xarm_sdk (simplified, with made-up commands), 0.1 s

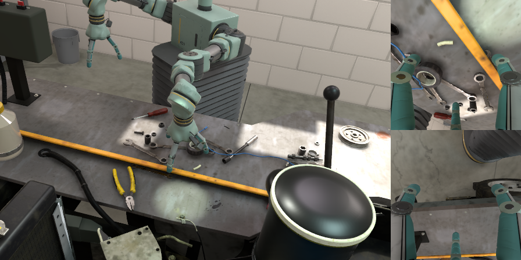R 507 -107 120, 0 0 -100, 0 100 0, 142, tips 0 -82 147, 71 41 147, -71 41 147. L 551 504 42, -14 -13 -98, 90 39 -18, 142, tips 0 82 146, 70 -41 146, -71 -41 146. Camera 1146 1161 796, -56 -57 -60, -75 65 9
right.set_servo_cartesian([506.8, -106.6, 120.0, -179.9, -0.1, 179.9])
right.set_gripper_position(850)
right.move_thumb(0.0, -81.8, 146.7)
right.move_index(70.7, 40.8, 146.7)
right.move_middle(-70.7, 40.8, 146.7)
left.set_servo_cartesian([550.5, 503.7, 41.7, -169.5, 3.4, 114.2])
left.set_gripper_position(850)
left.move_thumb(0.0, 82.1, 146.3)
left.move_index(70.3, -40.7, 146.4)
left.move_middle(-70.7, -41.0, 146.3)

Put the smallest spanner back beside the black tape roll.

right.set_servo_cartesian([506.8, -106.7, 120.0, -179.9, -0.1, 179.8])
left.set_servo_cartesian([551.0, 503.8, 34.4, -169.5, 3.4, 114.2])
left.move_index(70.6, -40.9, 146.2)
left.move_middle(-71.0, -41.1, 146.2)
